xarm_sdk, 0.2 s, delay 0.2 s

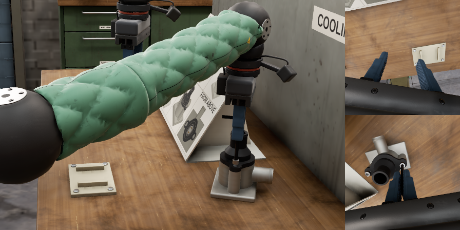R 764 -437 139, 0 0 -100, -46 -89 0, 6. L 599 -220 203, 0 0 -100, -45 -89 0, 56. Base. Camera 367 -1386 543, 25 90 -34, 97 -26 4
right.set_servo_cartesian([764.0, -437.4, 139.0, -179.9, -0.1, -27.5])
right.set_gripper_position(43)
left.set_servo_cartesian([598.6, -219.8, 203.5, 179.8, 0.1, -26.6])
left.set_gripper_position(432)
base.move(0.0, 0.0, 0.0)

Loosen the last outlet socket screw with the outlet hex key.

right.set_servo_cartesian([764.8, -438.2, 141.8, -180.2, -0.3, 0.3])
right.set_gripper_position(0)
left.set_servo_cartesian([598.5, -219.9, 203.4, 179.8, 0.1, -26.6])
